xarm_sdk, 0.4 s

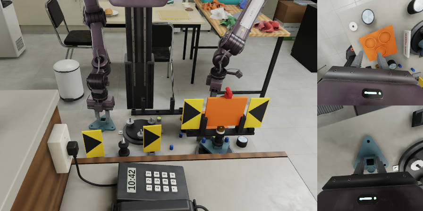R 273 -171 29, 0 0 -100, 15 99 0, 32. L 244 341 111, 0 0 -100, 94 -35 0, 42. Base. Camera 1193 -2 764, -81 7 -58, 7 100 3
right.set_servo_cartesian([273.1, -171.0, 28.7, 179.8, -0.2, 171.7])
right.set_gripper_position(250)
left.set_servo_cartesian([243.6, 340.6, 110.6, 179.9, 0.1, 69.3])
left.set_gripper_position(328)
base.move(0.0, 0.0, 0.0)

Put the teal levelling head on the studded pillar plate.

right.set_servo_cartesian([278.1, -160.4, 59.6, 179.5, -0.1, 193.2])
right.set_gripper_position(0)
left.set_servo_cartesian([243.7, 340.6, 110.6, 179.9, 0.1, 69.3])
base.move(-0.1, 0.1, 0.0)
